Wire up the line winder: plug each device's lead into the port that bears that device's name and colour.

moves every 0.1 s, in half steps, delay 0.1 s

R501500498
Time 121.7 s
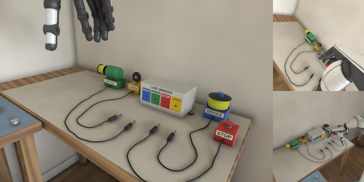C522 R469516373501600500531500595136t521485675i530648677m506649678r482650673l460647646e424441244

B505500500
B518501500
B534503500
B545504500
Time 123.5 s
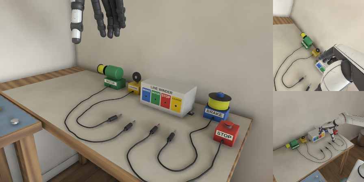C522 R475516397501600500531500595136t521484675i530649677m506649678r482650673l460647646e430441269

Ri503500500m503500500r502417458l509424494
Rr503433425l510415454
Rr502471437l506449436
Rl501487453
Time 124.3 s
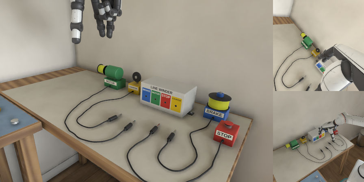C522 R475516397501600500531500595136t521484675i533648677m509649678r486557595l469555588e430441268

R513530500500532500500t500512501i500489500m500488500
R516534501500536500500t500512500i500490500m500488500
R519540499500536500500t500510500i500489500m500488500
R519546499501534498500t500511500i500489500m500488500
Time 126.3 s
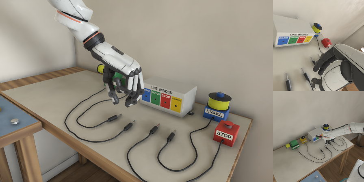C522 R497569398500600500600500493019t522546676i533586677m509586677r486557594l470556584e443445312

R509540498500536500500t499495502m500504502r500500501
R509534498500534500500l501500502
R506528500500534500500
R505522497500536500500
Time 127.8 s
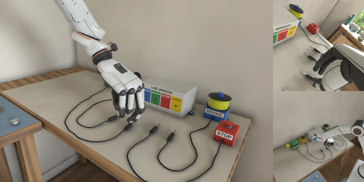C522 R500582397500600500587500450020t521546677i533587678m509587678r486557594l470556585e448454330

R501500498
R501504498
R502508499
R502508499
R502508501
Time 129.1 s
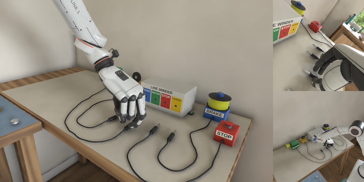C522 R501588398500600500587500450020t521546677i533587678m509587678r486557594l470556585e449457334

R499508498
R499510498
R501510498
R501508498
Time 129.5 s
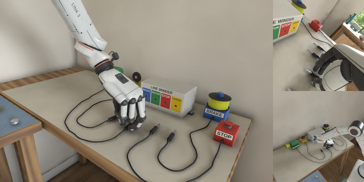C522 R501590398500600500586500450020t521546677i533587678m509587678r486557594l470556585e450458335

R501508498
R499510498
R499498496
hold
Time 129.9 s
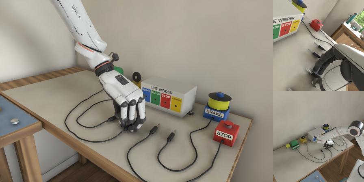C522 R501591399500600501587500450019t521546677i533587678m509587678r486557594l470556585e450458336

R501498498
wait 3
R501504498
R501510498
R499510498
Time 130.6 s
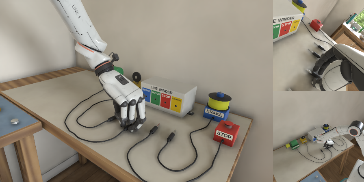C522 R501591399500600500587500450019t521546677i533587678m509587678r486557594l470556585e450458336

hold
R499510496498500499500t501499500
hold
Rt501503500i500497500m500497500
Rt501504500i500494500m500495500
Rt501505500m500495500
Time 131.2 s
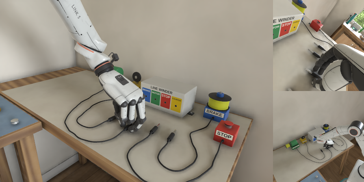C522 R501591399500600500587500450019t521546676i533587678m509587678r486557594l470556585e450458336

Rt501506500i500493500m500495500
Rt501506500i500493500m500495500
R501512496t501504500i500493500m500494500
Rt501510497i499496498m500497498r500500499l500500499
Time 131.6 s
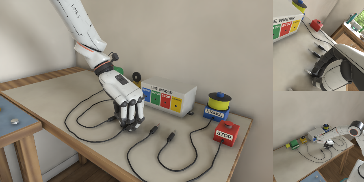C522 R501591399500600501587500450011t521548678i534580679m509580679r486557594l470556585e450458335

Rt503523492i498491495m500492495r500501496l500500497
Rt504536486i496485493m499486492r500500496l501500496
Rt505537485i496483493m499484492r500500496l501501496
R502510492t505537485i496482493m498483492r500500496l501501496
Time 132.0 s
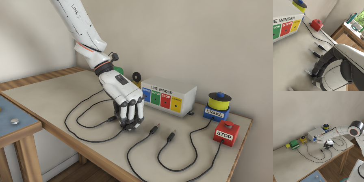C522 R501591399500600501587501450007t520550677i533578678m509579678r486557591l470556582e450458336

R502504492r500501496l501501497
R502498494r500501496l501501497
R501482496r500501496l500501497
R499470498
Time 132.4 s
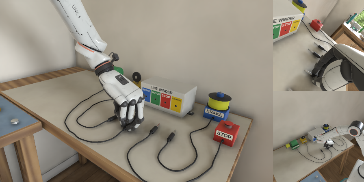C522 R501591399500600500587500450007t520550677i533578678m508579678r486558586l470557577e450458335

R499474498m500484491r500501496l500501497
hold
hold
Rr499502498l500501498
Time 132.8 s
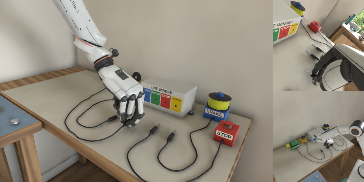C522 R501587398500600500587500450006t520550677i533578678m509579678r486559581l469559574e449456333

hold
R507492506
R517484522500504500500
R526480537500508500500
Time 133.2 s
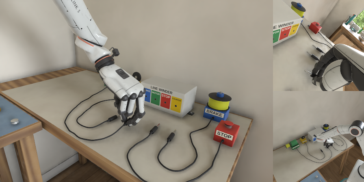C522 R502586400500600500586500450006t520550677i533578678m509579678r486560579l469560572e449457334

R535482550500510500500
R542484563500510500500
R545492566500510500500
R542496563502510501500
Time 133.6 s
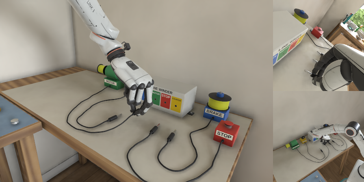C522 R510582412500600499582500443006t520550677i533578678m509579678r486560579l469560572e453463341

R540496556502510499500
R534496546502508499500
R527498535502506499500
R517498522502504499500
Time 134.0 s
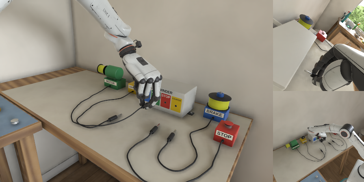C522 R519582424500600499578500437006t520550677i533578678m509579678r486560579l469560572e458475351

hold
hold
hold
R502498501
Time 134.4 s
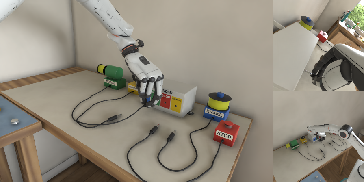C522 R520582426500600500577500436006t520550677i533577678m509579678r486560579l469560572e460478353

R505498504
R507498506
R507498506502500501500
R507498506
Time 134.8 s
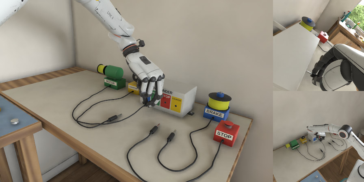C522 R521582427500600500577500436006t520550677i533577678m509579678r486560579l469560572e460479353

R507498506
R505498506
R505496506
R507498506
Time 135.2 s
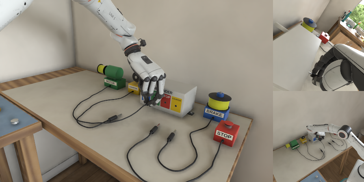C522 R522582429500600500577500436006t520550677i533578678m509579678r486560579l469560572e461481354

R507500506
R505500506
R505498506
R507498506
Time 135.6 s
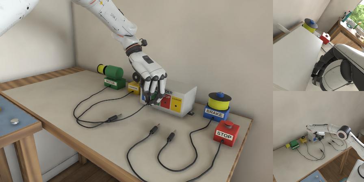C522 R524582431500600500577500436006t520550677i533578678m509579678r486560579l469560572e461483355

R506498508
R506498508
hold
hold
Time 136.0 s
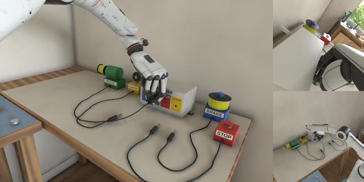C522 R525582432500600500577500436006t520550677i533578678m509579678r486560579l469560572e462485356

hold
R501498498t503519494i499491497m499492496
R499500496t499500500i500499500m500499500
R494502492502502499500t500499500i500501500m500501500
R489504488503506497500t500499500i499502500m500501500
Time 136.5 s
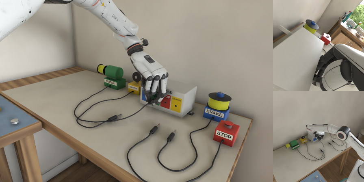C522 R525582432500600501577500436009t520548677i534578679m509580678r486560579l469560572e462485356

R488508486503506497500t500499499i499502499m500502499
R489508486502506499500t500498499i500502499m500502499
R495502490t500495500i500508500m500507500r500500504l501498505
Rt501496500i501508500m500506500r500498505l500498504
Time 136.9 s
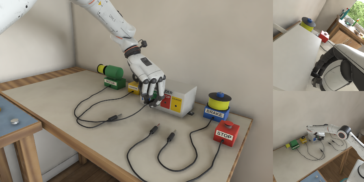C522 R523584430502600503574501433014t520546676i533581678m509582677r486560580l469559572e461482355

Rt501500500i500505500r500498510l501497508
Rr500498507l500499505
Rt501504500i500497500m500498500r500499508l501499507
Rt500505500i500496500m500496500
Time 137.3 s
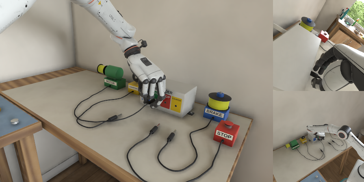C522 R523583429502600503574501433022t521545676i533588678m509587677r486557590l469556581e461482355

Rt500505500i500495500l501499503
Rt500499500i500495500m500496500
Rt500499500i500495500m500496500
Ri500495500m500496500
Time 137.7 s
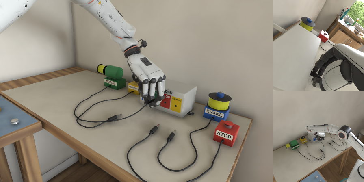C522 R523583429502600503574501433014t521547677i533582678m509582678r486557594l470555584e461482355

Ri500495500m500496500
Ri500500499m500496501
Rm500496501
Ri500501500m500495500
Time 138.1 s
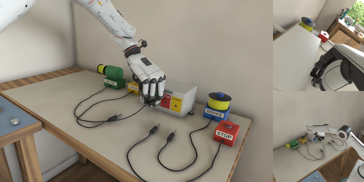C522 R523583429502600503574501433011t521546677i534579678m509578678r486557594l470555584e461482355

Rt502517495i499491498m500494496r500500498l500500499
Rt503533488i497483494m499487491r500500496l501500496
R500498500t505544481i495478491m498481488r500500496l501501496
R503498503r500500496l501501496
